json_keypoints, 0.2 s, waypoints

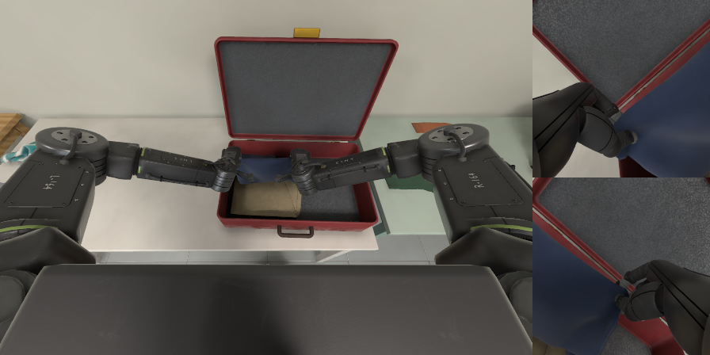R 522 -106 936, 33 -2 -95, 94 -4 33, 0, tips 16 48 98, 23 56 106, 2 41 103, -11 42 102, -23 44 92. L 531 106 935, 32 -1 -95, -95 4 -32, 2, tips 16 -25 104, 18 -40 105, 4 -39 106, -11 -39 103, -24 -40 92. Base. Head 0 60. Camera 121 0 1522, 50 0 -87, 0 -100 0
{"right": {"points": [483.3, -103.7, 1049.3, 513.0, -105.3, 932.7, 531.9, -106.1, 939.2], "thumb": [15.5, 48.1, 98.2], "index": [22.9, 55.5, 106.3], "middle": [2.4, 41.4, 102.9], "ring": [-10.6, 42.4, 102.5], "little": [-23.2, 44.0, 91.9]}, "left": {"points": [492.4, 107.4, 1049.0, 520.7, 106.7, 931.9, 541.1, 105.8, 938.9], "thumb": [15.6, -25.2, 103.6], "index": [18.0, -40.0, 104.8], "middle": [3.5, -38.8, 105.9], "ring": [-10.6, -38.8, 102.7], "little": [-23.6, -39.6, 92.1]}, "base": [0.0, 0.0, 0.000], "head": [0.002, 1.048]}

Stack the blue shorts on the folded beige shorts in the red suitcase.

{"right": {"points": [464.8, -102.8, 1035.5, 496.1, -104.2, 919.2, 514.9, -105.0, 926.0], "thumb": [18.2, 68.6, 83.0], "index": [16.3, 29.5, 95.5], "middle": [4.0, 35.3, 99.8], "little": [-23.1, 44.0, 91.9]}, "left": {"points": [473.6, 109.4, 1035.7, 503.6, 108.1, 919.1, 522.5, 107.3, 925.7], "thumb": [17.8, -61.5, 83.7], "index": [14.5, -17.1, 91.6], "middle": [4.7, -26.5, 97.9], "ring": [-10.6, -39.1, 102.3], "little": [-23.6, -40.4, 92.1]}, "head": [0.000, 1.048]}
